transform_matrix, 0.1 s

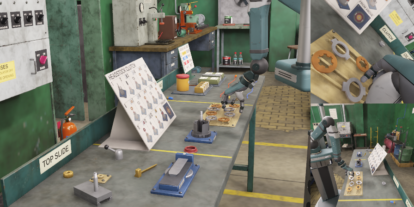R 337 296 37, 9 -6 -99, 59 81 0, 38, tips 15 10 124, 15 83 125, 6 44 75. Base. Camera -1414 890 543, 96 -13 -25, -14 -99 -2
matrix: -0.803 0.589 0.089 0.337 0.586 0.808 -0.064 0.296 -0.109 0.001 -0.994 0.037; gripper: 0.038; thumb: 0.015 0.010 0.124; index: 0.015 0.083 0.125; middle: 0.006 0.044 0.075
base: 0.000 0.000 0.000

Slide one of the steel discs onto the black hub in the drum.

matrix: -0.857 0.487 0.170 0.338 0.478 0.874 -0.092 0.298 -0.193 0.003 -0.981 0.037
